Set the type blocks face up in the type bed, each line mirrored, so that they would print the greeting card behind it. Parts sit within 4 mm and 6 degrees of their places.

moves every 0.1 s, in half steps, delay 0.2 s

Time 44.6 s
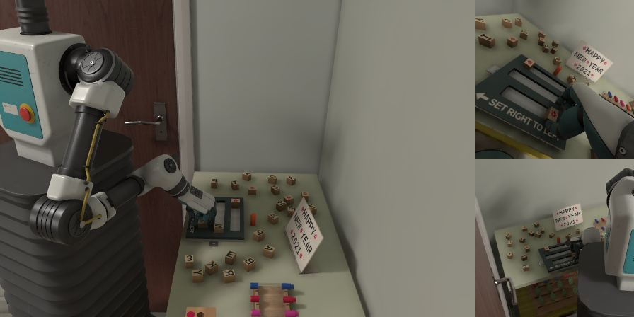C527 R475678494501600509600499499014t515527624i515567625m507545563r490543556l478542551e407624423

Ri500504500
R499498503
Rt501497500
R499490503i501502500
R501480504t501498501
R507462508498498501500i500500501m500499503r500498502l500499502
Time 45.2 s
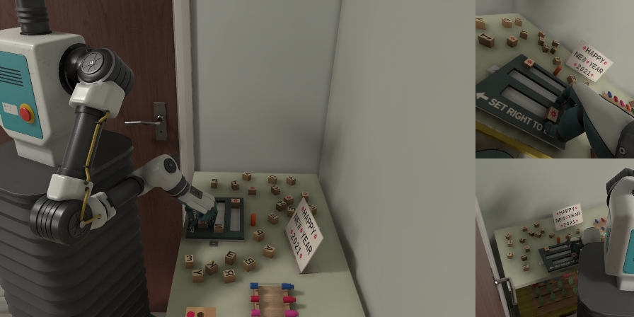C527 R475677494501600508600499499022t516522624i515572625m507545563r490543556l478542551e407624422

R521450516498494501500t499500500i499499500m500500506r500499504l500499503
R549456533494490500500t499501500i499499500m500500506r500498507l501498506
R575474547491484499500m500500506l500499503
R596488558489480500500m500499505r500500504
R602496562489480500500r500500502l500500502
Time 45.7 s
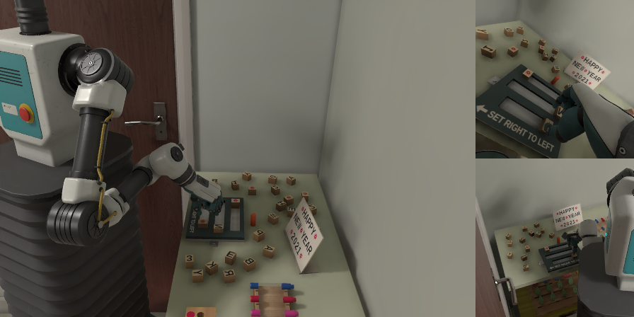C527 R483669499500600505600500506021t515522624i515572625m507544569r490541562l478540556e424626423

R603496564489480498500r500500502
R600496563489480498500m499500502
R600496563489478498500r500500502l500500502
R600498563488478496500r500499501
R600498563490478495500r500499501
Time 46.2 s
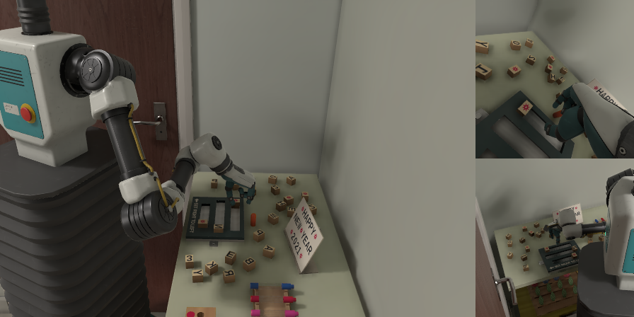C527 R508669513500600496597501523021t515522624i515572625m506543574r490541565l478540558e455627434

R601498565490478495500l501499501
R600496561490480495500
R593498559492480495500
R579500552493482494500
R562504541494486496500
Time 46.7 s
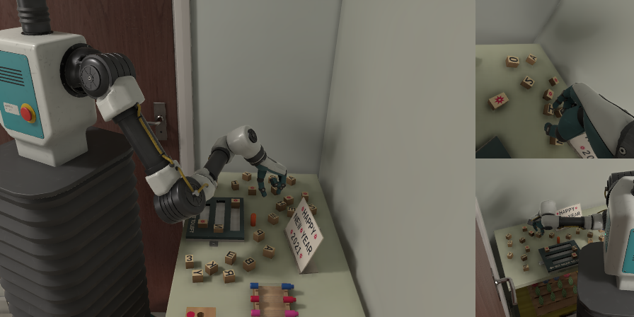C527 R533669528504599487592501540021t515522624i515572625m506543574r490540566l479539560e466630455

R540508526495490498500
R521510516
R507506506
R499502503501500497500
R498498501
